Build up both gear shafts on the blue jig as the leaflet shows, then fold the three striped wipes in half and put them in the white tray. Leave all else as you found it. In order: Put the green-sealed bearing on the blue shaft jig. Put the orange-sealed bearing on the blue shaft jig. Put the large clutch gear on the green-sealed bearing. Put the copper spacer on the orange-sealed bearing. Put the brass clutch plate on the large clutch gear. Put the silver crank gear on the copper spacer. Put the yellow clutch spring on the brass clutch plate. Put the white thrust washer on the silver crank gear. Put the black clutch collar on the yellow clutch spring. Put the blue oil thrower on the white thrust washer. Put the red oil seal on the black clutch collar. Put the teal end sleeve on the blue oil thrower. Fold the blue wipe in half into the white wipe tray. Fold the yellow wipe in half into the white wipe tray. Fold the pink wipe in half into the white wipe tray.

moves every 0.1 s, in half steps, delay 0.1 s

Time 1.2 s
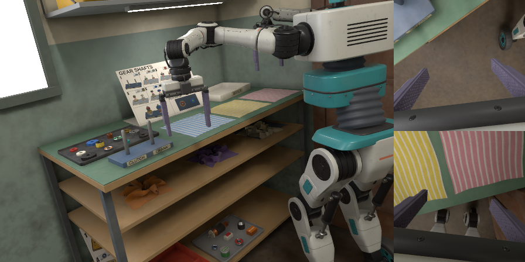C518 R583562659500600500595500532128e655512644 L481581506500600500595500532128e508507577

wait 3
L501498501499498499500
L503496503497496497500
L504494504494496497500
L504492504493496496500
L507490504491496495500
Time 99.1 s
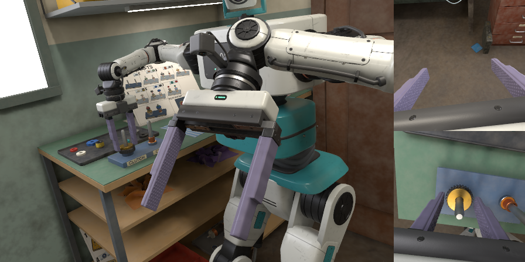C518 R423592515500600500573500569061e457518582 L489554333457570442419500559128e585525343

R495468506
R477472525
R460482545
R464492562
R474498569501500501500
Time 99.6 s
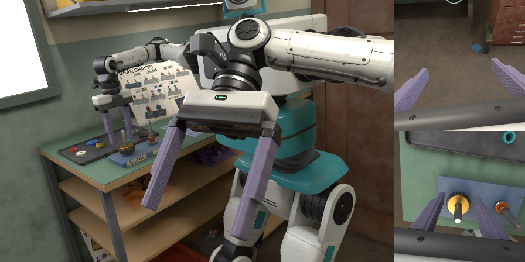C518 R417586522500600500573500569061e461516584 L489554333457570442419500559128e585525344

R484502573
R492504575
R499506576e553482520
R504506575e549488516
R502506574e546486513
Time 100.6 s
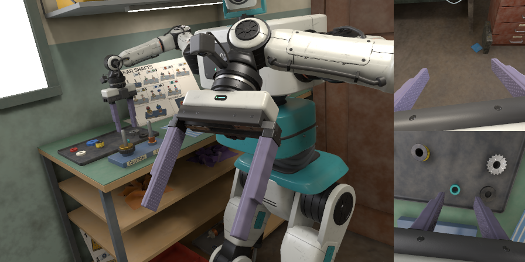C518 R415589566500600500573500569061e485508591 L489554333457570442419500559128e585525343

R502506576
R504508572
R501516564
R497526552
R497528530
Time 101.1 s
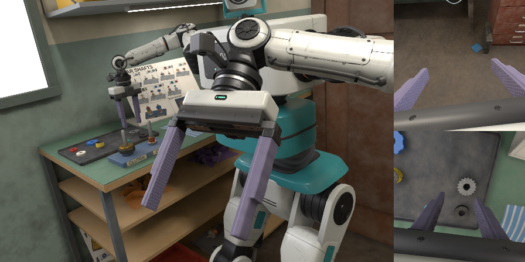C518 R415592583500600500573500569061e488508592 L489554333457570442420500559128e585525343

R496522513
R497512503
hold
hold
hold
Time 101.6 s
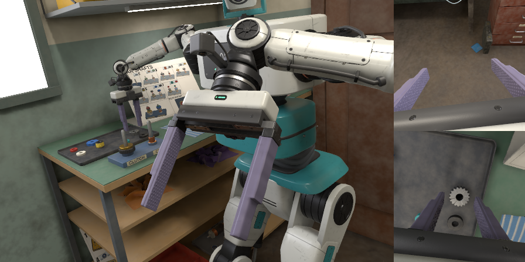C518 R415596586500600500573500569061e487508592 L489554333457570442419500559128e585525343

R500502500500500500496
R500506500
R500508500499500499500
R499510501
R500510500
R500510500
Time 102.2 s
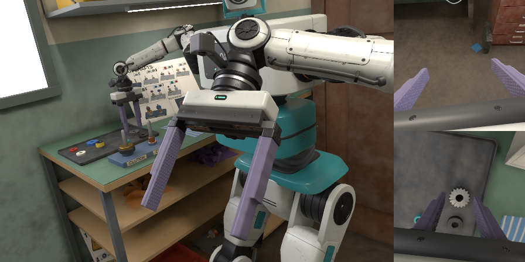C518 R414598586500600500573500569057e486509592 L489554333457570442419500559128e585525343

R500510500
R500510500
R500510500
R500510500e499508501
R500510500
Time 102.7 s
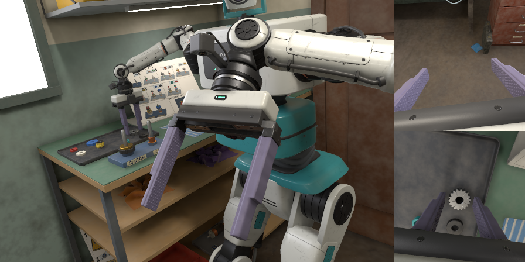C518 R414601586500600500573500569057e485510592 L489554333457570442419500559128e585525343

R500510500
R500508500
hold
hold
hold
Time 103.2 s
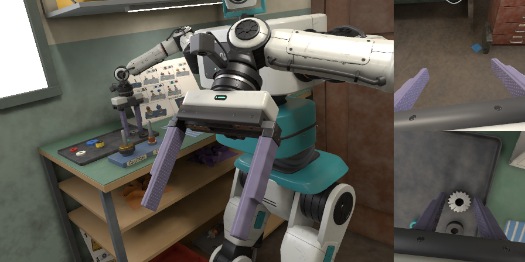C518 R414603586500600500573500569057e485510592 L489554333457570442419500559128e585525343

R500500500500500500493
hold
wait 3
R500500500500500500493
hold
R500500500500500500493
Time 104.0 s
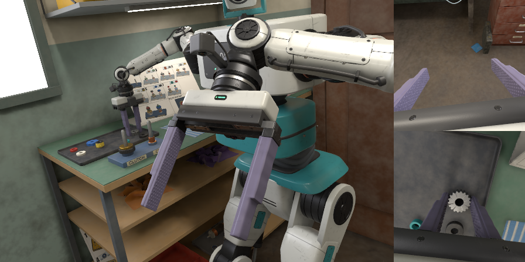C518 R414603586500600500573500569045e485510592 L489554333457570442419500559128e585525344

hold
hold
R500500500500500500504
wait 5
R501480499
R501458499
R501438499
R503424494e518492501
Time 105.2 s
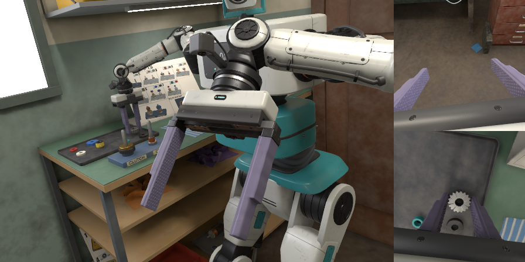C518 R415597586500600500573500569045e487508592 L489554333457570442419500559128e585525344

R509422481500502500500
R517430467
R527444451
R532458440
R535468434
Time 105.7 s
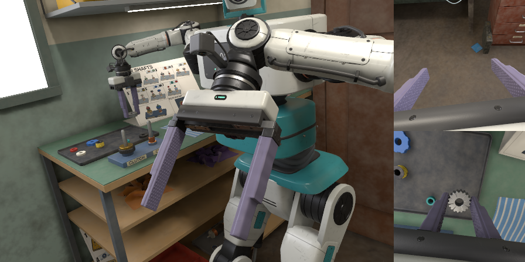C518 R419578577500600500573500568045e494504592 L489554333457570442419500559128e584525343

R536474430
R536482430e511500500
R537488428e507502501
R539492427e503500500
R537496428
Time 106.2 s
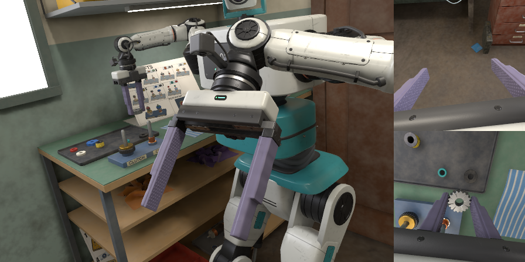C518 R430573558500600500573500568045e497503591 L489554333457569442419500559128e584525343

R535498434
R531500441
R523500458
R513500474
R507500487500500500500
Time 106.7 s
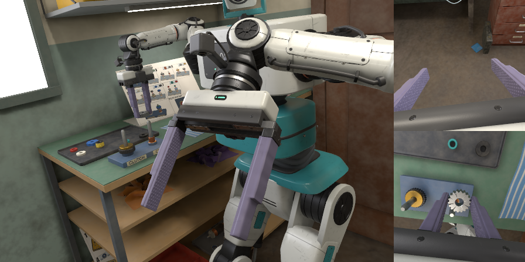C518 R438573542500600500573500568045e495502591 L489554333457570442419500559128e584525343

hold
hold
hold
R503498494
R507498487
R512498478500498500500
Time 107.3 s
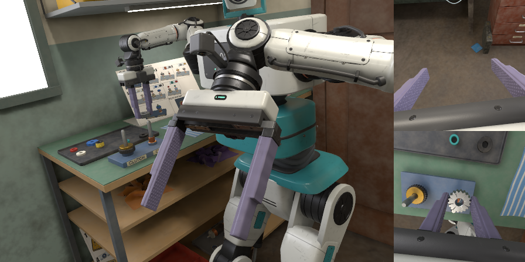C518 R439573540500600500573500568045e494502591 L489554333457570442419500559128e585525344

R513498474
R515498475
R514502480499500499500
R508504486
R501506493
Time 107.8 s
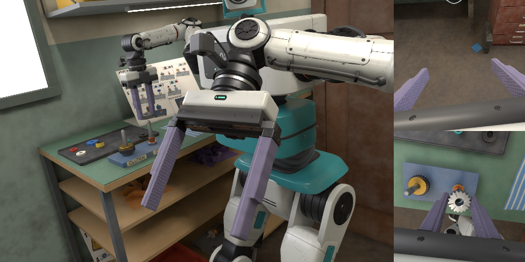C518 R442573534500600500573500569045e492502591 L489554333457570442419500559128e585525343

hold
hold
hold
R503502500
R503506500
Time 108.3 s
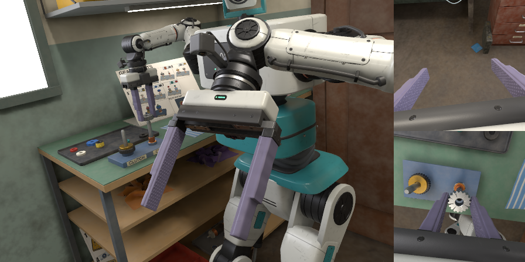C518 R443574534500600500573500569045e491502591 L489554333457570442419500559128e585525343

R503508500
R500510500
R500510500
R500510500
R500510500
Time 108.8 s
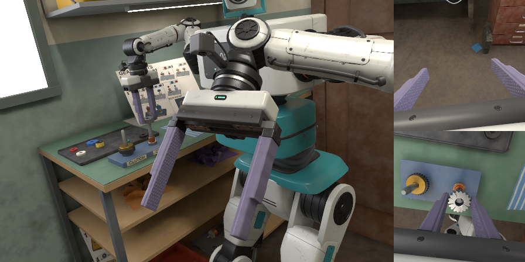C518 R443577534500600500573500569045e491502591 L489554333457570442419500559128e585525344

R500510500
R500508500
R500508500
R500510500
R500510500
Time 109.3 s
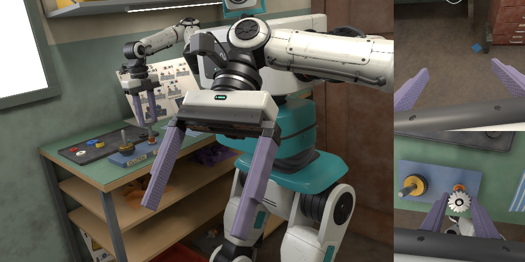C518 R443580534500600500573500569045e491502591 L489554333457570442419500559128e585525344

R500510500
R500510500e499506501
R501510501e499508501
R500508500
R500508500
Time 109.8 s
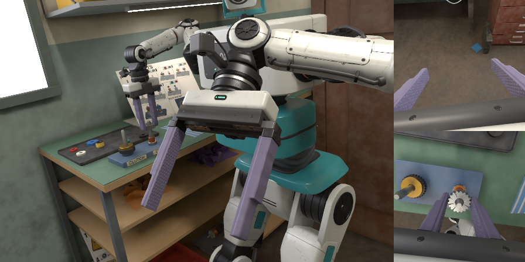C518 R443583534500600500573500569045e490503591 L489554333457569442419500559128e585525344

R500510500
R500510500
R501510501
R501510501
R500508500
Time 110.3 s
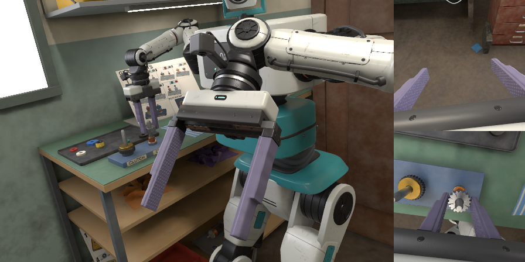C518 R443586534500600500573500569045e490503591 L489554333457570442419500559128e585525343

R500510500
R500510500
R500508500
R500508500
R500510500
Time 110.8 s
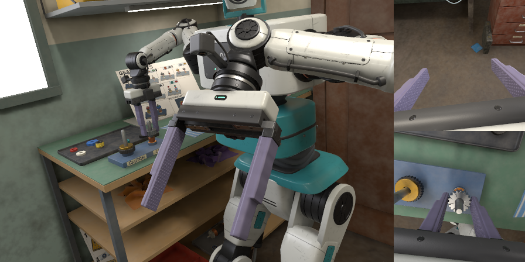C518 R443588534500600500573500569045e488503591 L489554333457570442419500559128e585525343

R500510500
R500508500
R500506500
R500504500
R500504500
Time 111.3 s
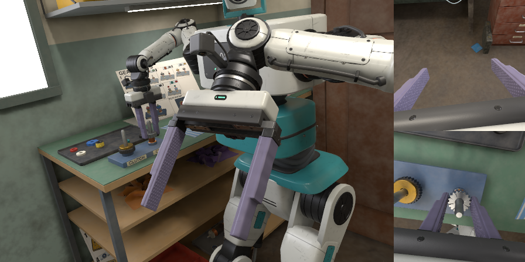C518 R443591534500600500573500569045e488503591 L489554333457570442419500559128e585525343

hold
R501504501
R501506501
R500500500
hold
hold
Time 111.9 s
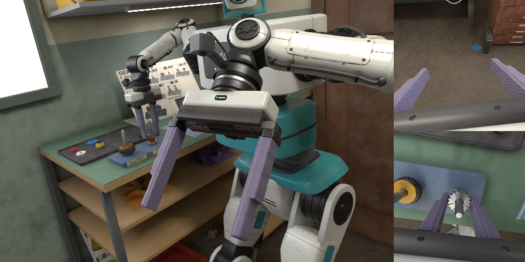C518 R443591534500600500573500569045e487503591 L489554333457570442419500559128e585525343

hold
hold
hold
R501500501500500500512
hold
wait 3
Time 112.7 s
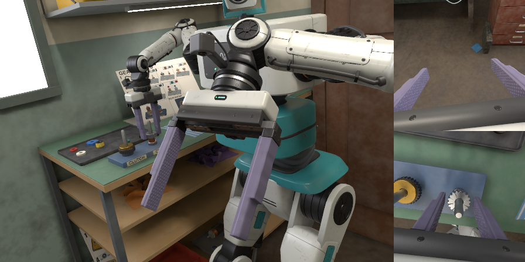C518 R443591534500600500573500569057e488503591 L489554333457570442419500559128e585525344

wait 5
R499482499
R496466502
R481466518
R464474535
R448484544
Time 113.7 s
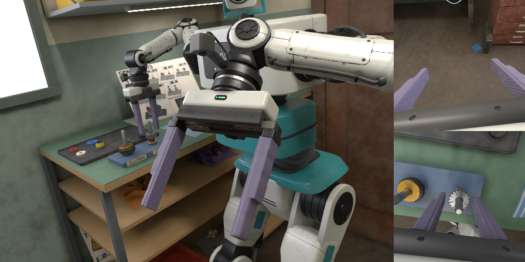C518 R440585537500600500573500569057e490502591 L489554333457570442419500559128e585525343

R438494543
R433502536
R432506529501500501497
R429508523e450522494
R426508521
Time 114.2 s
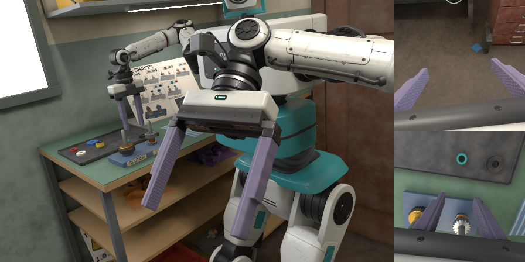C518 R420584547500600500573500569057e481505590 L489554333457570442419500559128e585525344

R424510519
R427510519
R427508519
R427508519
R426510518
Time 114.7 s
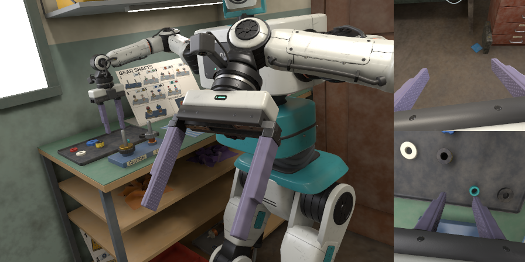C518 R399587553501600500573500569054e466511586 L489554333457570442419500559128e585525344

R427512519501500501497
R438520519
R451528517
R469526512
R486520506
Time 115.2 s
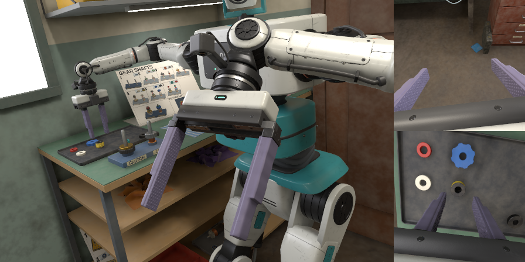C518 R385592557501600500573500569051e455518581 L489554333457570442419500559128e585525344

R497512503
hold
R500500500
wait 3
R500502500
R500506500
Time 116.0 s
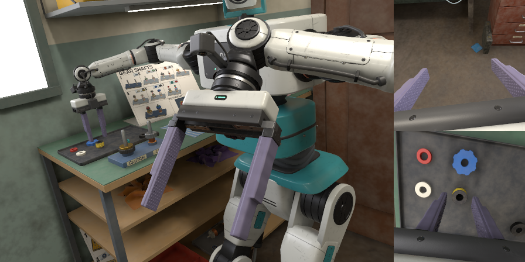C518 R384594557500600500573500569051e455518581 L489554333457570442419500559128e585525343

R500510500
R500510500
R500510500
R500510500
R500510500
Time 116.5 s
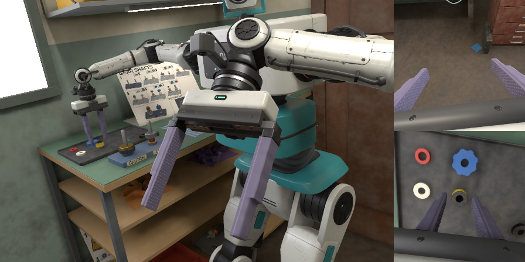C518 R384597557500600500573500569051e454518580 L489554333457570442419500559128e585525343

R500510500
R500510500
R500510500
R500510500
R500510500
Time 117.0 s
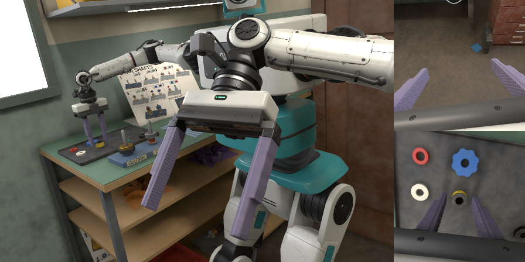C518 R384599557500600500573500569051e454518580 L489554333457570442419500559128e585525343

R500510500
R500510500
R500510500
R500510500
R500506500
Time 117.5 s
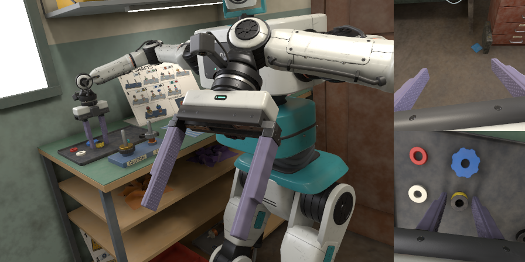C518 R384603557500600500573500569051e454519580 L489554333457570442419500559128e585525344

R500502500
hold
hold
R500500500500500500495
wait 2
R500500500500500500495
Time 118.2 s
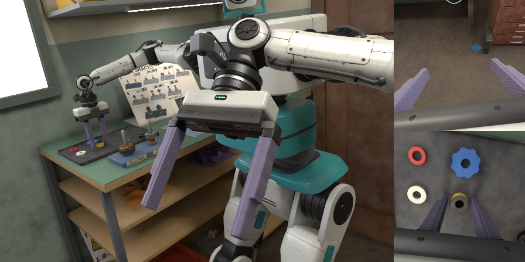C518 R384603557500600500573500569046e453519580 L489554333457570442419500559128e585525343

hold
R500500500500500500495
hold
R500500500500500500495
hold
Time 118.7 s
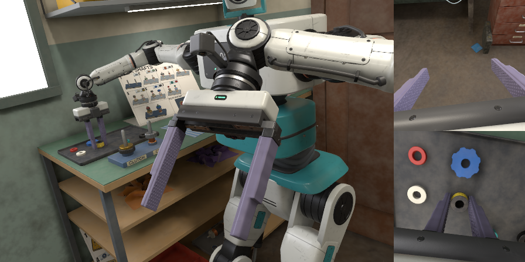C518 R384603557500600500573500569034e453519580 L489554333457570442419500559128e585525343

hold
hold
R500500500500500500495
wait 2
R500480500
R501460499
R503438497
R504426496
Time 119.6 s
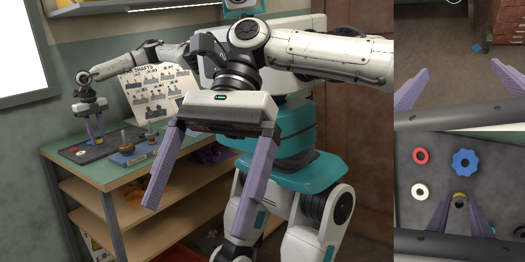C518 R384595557500600500573500569033e455517581 L489554333457570442419500559128e585525343

R514424485
R525430474499502499500
R537444461e516496509
R545456449500500500500e516498509
R549468445
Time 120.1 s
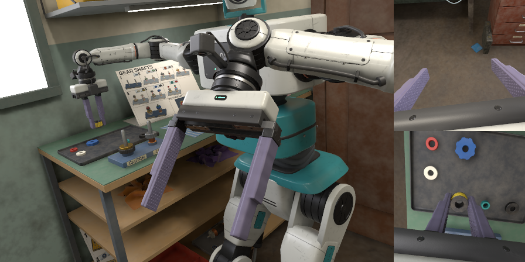C518 R392577549499600500573501568033e459515583 L489554333457570442419500559128e585525343

R553476443
R553482440
R555486439
R555492439
R553496440
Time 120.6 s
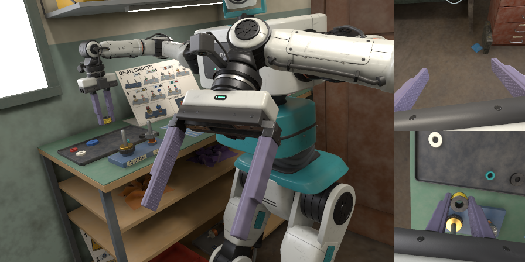C518 R407573532499600501573500568033e461514584 L489554333457570442419500559128e584525343

R549498445
R544500451
R533502462
R521500478
R510500490
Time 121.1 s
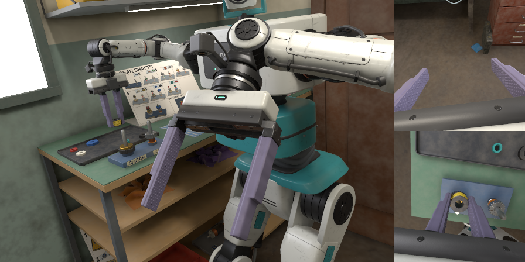C518 R417572521500600500573500568033e459515583 L489554333457570442419500559128e585525343

hold
hold
hold
R507500493
R514500485
R519500480
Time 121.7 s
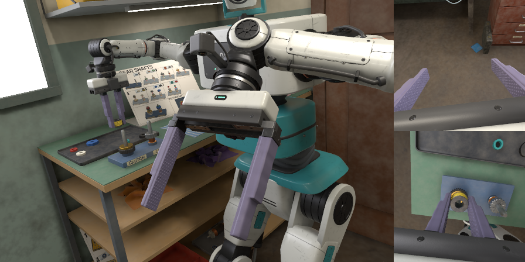C518 R419572519500600500573500568033e458516582 L489554333457570442419500559128e585525343

R521500478499498499500
R515504484
R508508491
hold
hold
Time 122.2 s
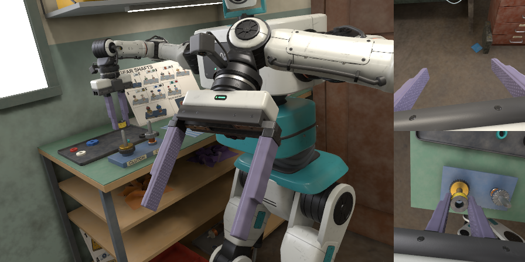C518 R422574515500600499573500569033e457516582 L489554333457570442419500559128e585525344

R500500500
hold
R500502500
R500504500
R501508501501502501500
R501510501
R500510500
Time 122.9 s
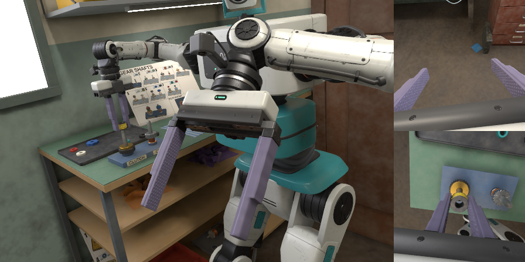C518 R423575515500600500573500568033e457516582 L489554333457570442419500559128e585525343

R500510500
R500510500
R500510500
R500510500
R500510500
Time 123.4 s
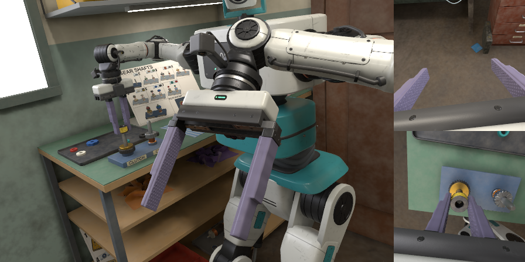C518 R423578515500600500573500568033e457516582 L489554333457570442419500559128e585525343

R500510500
R500510500
R500510500
R500510500
R500510500
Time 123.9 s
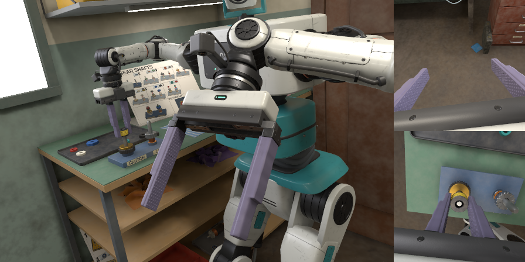C518 R423581515500600500573500568033e457516582 L489554333457570442419500559128e585525343

R500510500
R500510500
R500510500
R500510500
R500510500
